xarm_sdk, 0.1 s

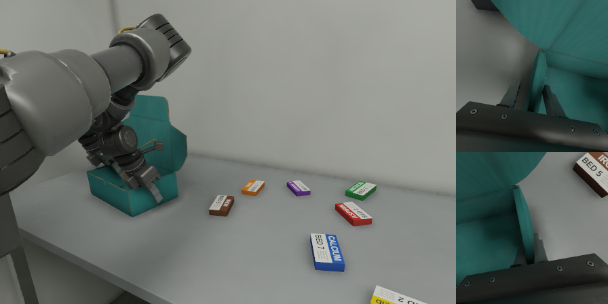R 548 -66 29, 41 -13 -90, -29 -96 0, 9. L 630 160 44, 44 -13 -89, -29 -96 -1, 45. Base. Camera -77 -608 403, 86 42 -29, 43 -90 -4
right.set_servo_cartesian([547.9, -65.6, 29.5, 179.8, -25.5, -16.5])
right.set_gripper_position(68)
left.set_servo_cartesian([629.8, 159.9, 43.5, -179.6, -27.1, -16.9])
left.set_gripper_position(349)
base.move(0.0, 0.0, 0.0)

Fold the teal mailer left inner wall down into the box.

right.set_servo_cartesian([549.7, -65.6, 22.5, 179.8, -27.6, -16.8])
right.set_gripper_position(0)
left.set_servo_cartesian([631.4, 160.5, 45.4, -179.6, -27.1, -16.8])
left.set_gripper_position(96)
